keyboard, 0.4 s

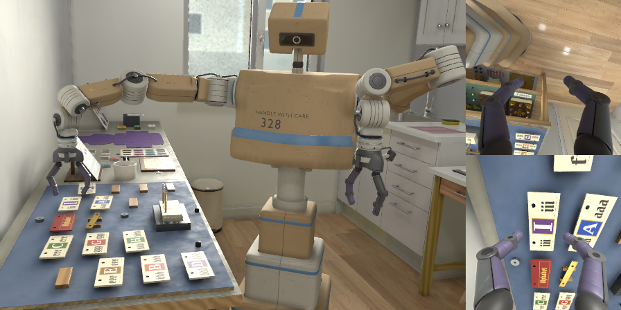R -511 451 1368, 0 100 0, 97 0 23, 68, tips 0 -43 146, 0 42 147. L 349 367 1082, 0 100 0, 47 0 -88, 68, tips 0 43 146, 0 -42 147. Base. Camera 518, 1 22 97, 100 -3 0

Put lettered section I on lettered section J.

R> f5
